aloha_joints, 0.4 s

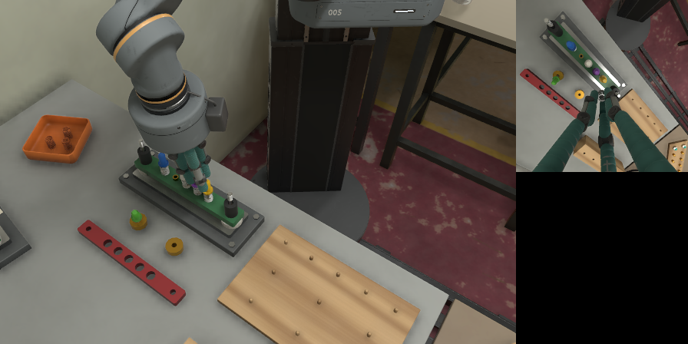R joints 33 3 38 104 -13 55 -103, 460 -274 146, -12 11 -99, -78 61 16, 15. Torso joints 840. Base. Camera 940 -192 737, -64 2 -77, 3 100 0
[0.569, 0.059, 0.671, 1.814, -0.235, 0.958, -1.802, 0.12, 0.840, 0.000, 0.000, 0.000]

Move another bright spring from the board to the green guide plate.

[0.686, 0.097, 0.710, 1.774, -0.298, 1.009, -1.936, 0.09, 0.840, 0.000, 0.000, 0.000]
